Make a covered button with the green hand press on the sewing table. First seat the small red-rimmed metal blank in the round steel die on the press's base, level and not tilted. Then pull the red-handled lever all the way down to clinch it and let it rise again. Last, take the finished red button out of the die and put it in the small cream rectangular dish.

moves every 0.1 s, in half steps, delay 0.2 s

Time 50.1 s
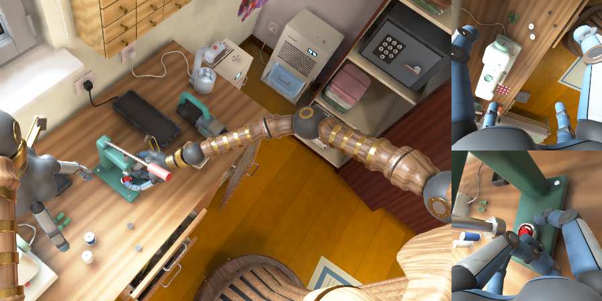C560 R475821385420559488558581509000t500534617i532500679m500498645r468500679e618720401 L441691312500600500579500561196t500610679i610500679m500390679r390500679e477637214

R502498500t500499501
R503500495
hold
R504502499t500499500
Rt500500501
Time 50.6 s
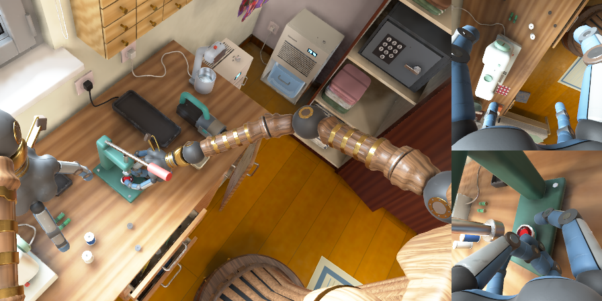C560 R475821386420559488558581509000t500534618i532500679m500498645r468500679e618719400 L441691312500600500579500561196t500610679i610500679m500390679r390500679e477637214

R503498504t500500502
R503496505t500500503r499500501
R503498505t500500503
hold
Rt500499500r501500500
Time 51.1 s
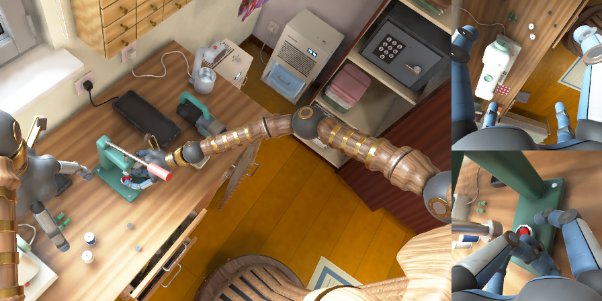C560 R475821386420559488558581509000t500534618i532500679m500498645r468500679e617719400 L441691312500600500579500561196t500610679i610500679m500390679r390500679e477637214

Rt500499501r502501499
Rt500499501
Rt500499501
Rt500500501r501501499
R502498502t500500502
hold
Rt500500503
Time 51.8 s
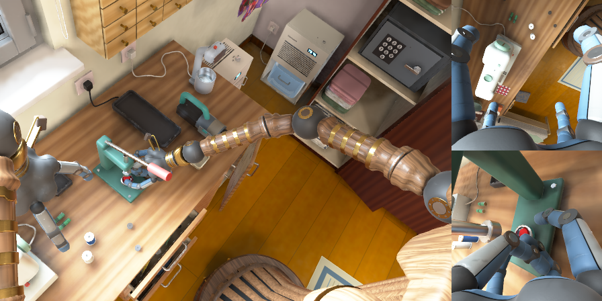C560 R475821387420559488558581509000t500533617i532500679m500497645r468500679e617719400 L441691312500600500579500561196t500610679i610500679m500390679r390500679e477637214

Rr501501500
Rt500499500r502501500
Rt500499501
Rt500499500r502500500
R502498502
Rt500500501r502500499
Rt500500502r503500499
Rt500500503r504500498
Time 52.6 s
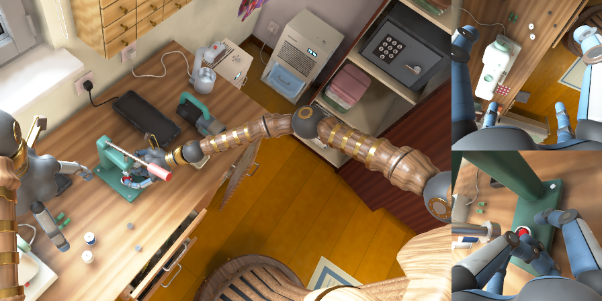C560 R475821387420558488558581509000t500534617i532500679m500498645r467500680e617719400 L441691312500600500579500561196t500610679i610500679m500390679r390500679e477637214

Rt500500503
Rt500500504
R502494502
R503492504t500499500
R503490505t500499501
R503490505
R503490505t500499501
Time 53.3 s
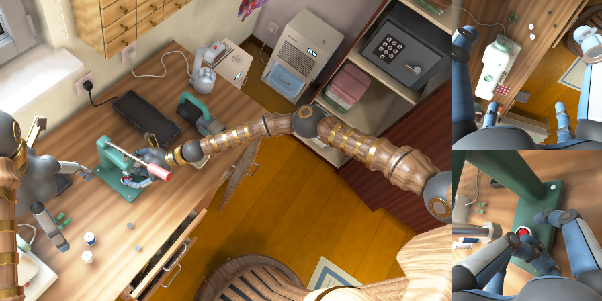C560 R475821387420559488558581509000t500534618i532500679m500498646r467500679e617718401 L441691312500600500579500561196t500610679i610500679m500390679r390500679e477637214

R503492505
R501492506t500500502
R501490506r504500499
R501490506t500501503
R503492505t500500503
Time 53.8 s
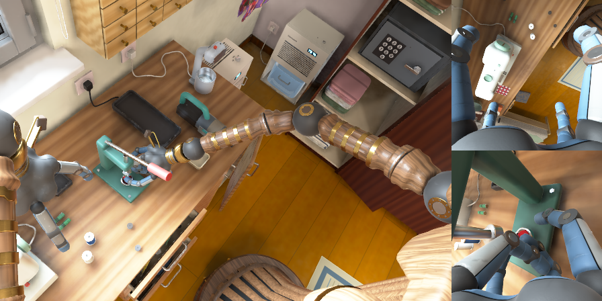C560 R475819389420559488558581509000t500533617i532500679m500497645r467499679e617717402 L441691312500600500579500561196t500610679i610500679m500390679r390500679e477637214

R503494505t500499501
R501494506t500498501
R501494506
R503494505t500499501
R503496504t500500501
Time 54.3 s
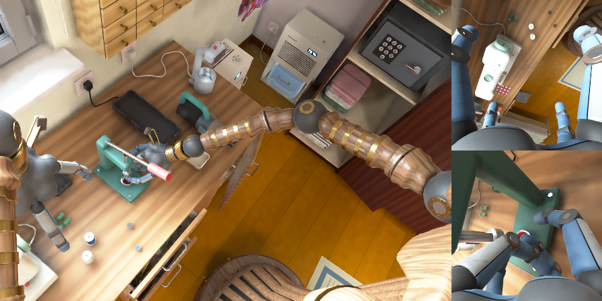C560 R475817390420558488558581509000t500534618i532500679m500498646r468497679e616715403 L441691312500600500579500561196t500610679i610500679m500390679r390500679e477637214

Rt500500502
hold
Rt500500503
hold
R502498502t500499500
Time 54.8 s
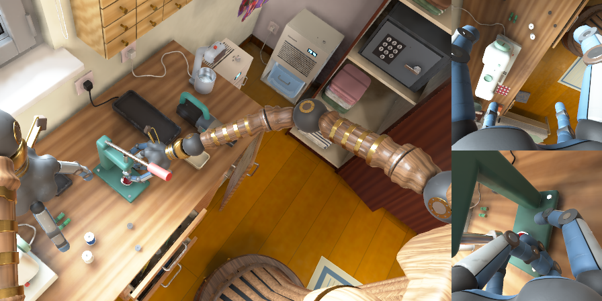C560 R474817391420558488558581509000t500534618i532500679m500497645r469497678e616714403 L441691312500600500579500561196t500610679i610500679m500390679r390500679e477637214

R503496504t500499501
R503496505t500499500
R503496505
R503496504t500500501
R502494502t500500502
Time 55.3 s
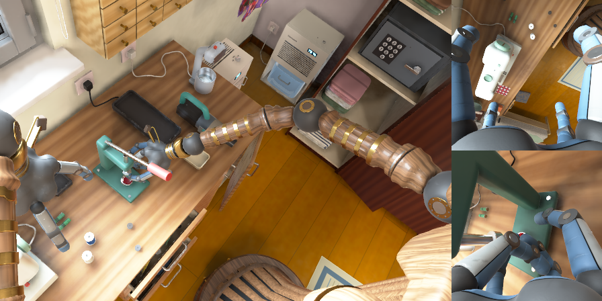C560 R474816392420558488558581509000t500534617i532500679m500498645r470497678e616713403 L441691312500600500579500561196t500610679i610500679m500390679r390500679e477637214

R502492500t500500503
R504492499t500500504
R504490497
R504488491
R506492478t500499500
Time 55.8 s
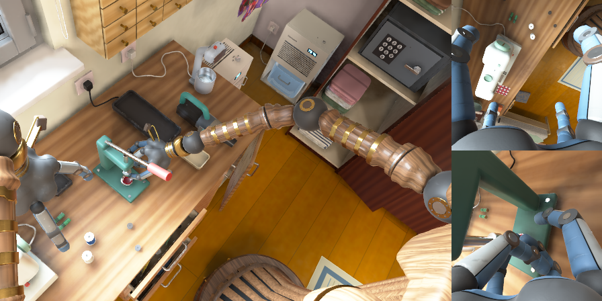C560 R474815393420559488558581509000t500534618i532500679m500497645r471499678e616712404 L441691312500600500579500561196t500610679i610500679m500390679r390500679e477637214

R508496470t500499501
R507498464t500499501
R508500468t500499501
R506498480t500500501
Rt500500502
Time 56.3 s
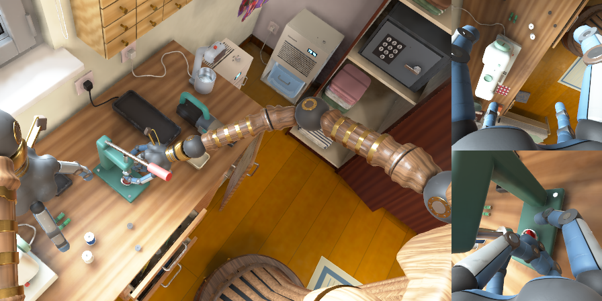C560 R475814387420559488558581509000t500534618i532500679m500498645r471499678e618714405 L441691312500600500579500561196t500610679i610500679m500390679r390500679e477637214

hold
Rt500500503
Ri498500500r502501500
Rt500499500
Rt500499501r502501500
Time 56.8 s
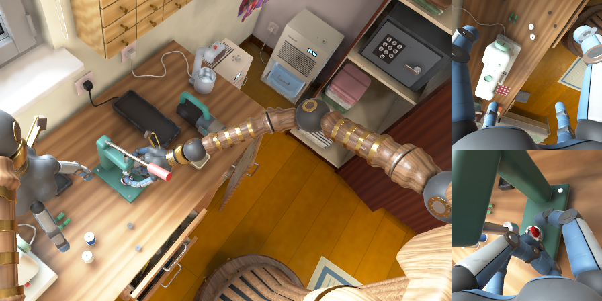C560 R475814385420559488558581509000t500534618i532500679m500498645r471499678e619715404 L441691312500600500579500561196t500610679i610500679m500390679r390500679e477637214

Ri498500500r502500500
Rt500499500i498500500r502500500
Rt500500501i498500500r502500500
Rt500500502i498500500r502500500
Ri498500500r502500500
Rt500500503i498500500r502500500
Ri498500500r502500500
Rt500499500i498500500r502500500
Rt500499500i498500500r502500500
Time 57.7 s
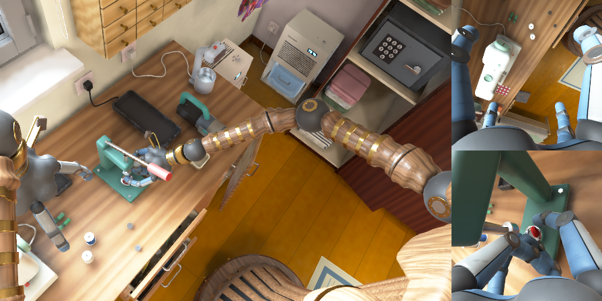C560 R475814385420559488558581509000t500534618i527500679m500498646r476500678e619715404 L441691312500600500579500561196t500610679i610500679m500390679r390500679e477637214

Ri498500500r502500500
Ri498500500r502500500
R504500499t500500502i498500500r502500500
R504502501i498500500r502500500
R504504501t500500503i498500500r502500500
R504506499t500500504i498500500r502500500
R504512499i498500500
R504518499t500500504i497500500r500500501
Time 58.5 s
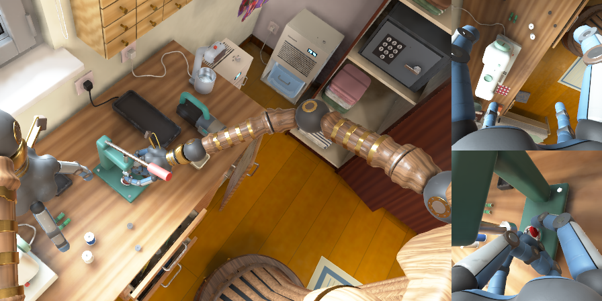C560 R475815385420559488558581509000t500534617i523500679m500497645r479500678e619716404 L441691312500600500579500561196t500610679i610500679m500390679r390500679e477637214

R504520499t500499500
R504518499t500499501
R502510502
Rt500499501
R504498499
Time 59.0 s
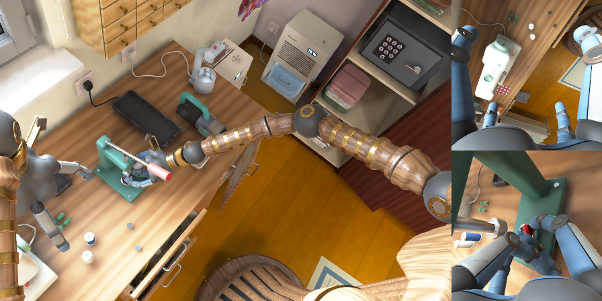C560 R476820385420559488558581509000t500534617i520500679m500498645r480500679e618719402 L441691312500600500579500561196t500610679i610500679m500390679r390500679e477637214

Rt500500502
Rt500500503i498500500r502500500
Rt500500504
Rt500500503i498500500r502500500
Rt500499500i498500500r502500500
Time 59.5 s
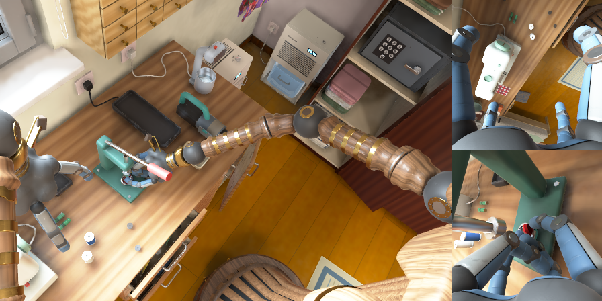C560 R476820385420559488558581509000t500534618i519500679m500498645r480500679e618719401 L441691312500600500579500561196t500610679i610500679m500390679r390500679e477637214

Rt500499501i498500500r502500500
Rt500499500i498500500r502500500
Ri498500500r502500500
Rt500500502i498500500r502500500
Ri498500500r502500500
Rt500500503i498500500r502500500
Rt500500504i498500500r503500500
Rt500500503i497500499r503500499
